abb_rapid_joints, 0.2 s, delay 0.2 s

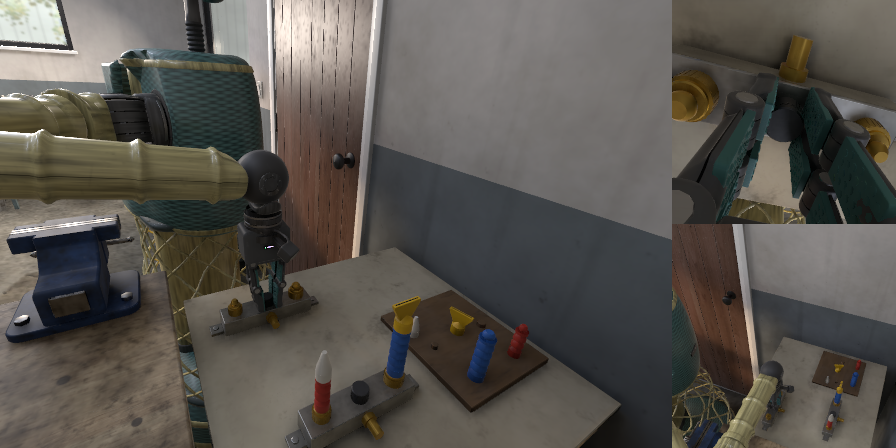R joints 99 49 77 128 90 81 94, 570 -136 51, 0 0 -100, -27 -96 0, 21. Torso joints 600. Base. Camera 1009 -400 434, -64 64 -41, 69 72 5
MoveAbsJ [98.9,49.0,76.5,127.7,90.5,81.4,93.9], vmax, fine, tool0;
g_MoveTo 20.6;
Set_torso [600.0];
Set_base [0.0,0.0,0.0];

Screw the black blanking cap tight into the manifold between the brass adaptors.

MoveAbsJ [99.2,48.9,76.2,127.8,90.3,81.1,126.8], vmax, fine, tool0;
g_MoveTo 0.0;
Set_base [0.2,0.0,0.0];
